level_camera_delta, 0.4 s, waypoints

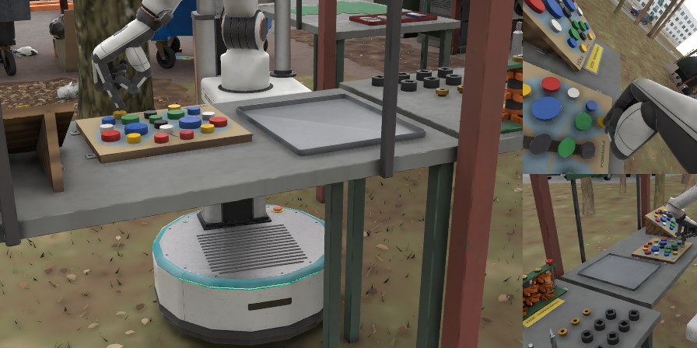R -334 429 1630, 1 100 0, -99 1 -14, 0, tips 30 62 114, 25 68 177, 9 62 106, -14 57 94, -31 55 85. Camera 483, -1 35 94, 100 1 0

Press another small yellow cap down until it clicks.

R498520502500500501500t500500501i500501501m501500500r500500500l500500500
